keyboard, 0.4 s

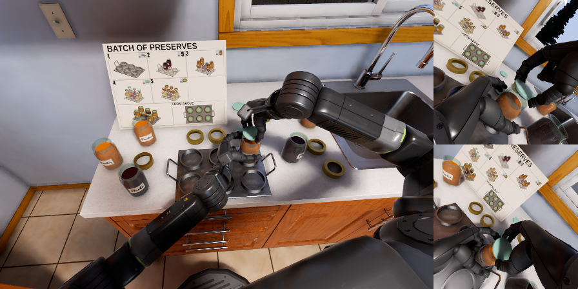R 105 432 416, 0 100 0, -35 0 94, 48, tips 16 15 124, 24 78 125, 6 77 125, -10 43 56, -22 42 51. L 100 497 413, 84 27 47, 48 0 -87, 86, tips 15 4 125, 24 -97 125, 6 -98 126, -10 -40 66, -22 -39 60. Base. Head -20 50. Camera 566, 0 76 64, 100 0 0

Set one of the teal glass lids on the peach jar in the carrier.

R> d1 f15 w1 x15
